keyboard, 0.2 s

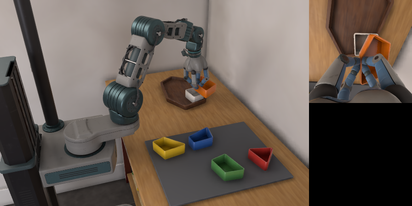R 175 722 1332, 10 99 5, 95 -8 -31, 4, tips 0 -11 155, 13 0 156, 0 13 157, -11 0 157. Base. Camera 834, -2 52 85, 100 4 0

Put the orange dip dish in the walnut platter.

> a21 f3 w49 e8 x4 thumb 0 -1 1 index 0 1 0 ring 0 1 -1
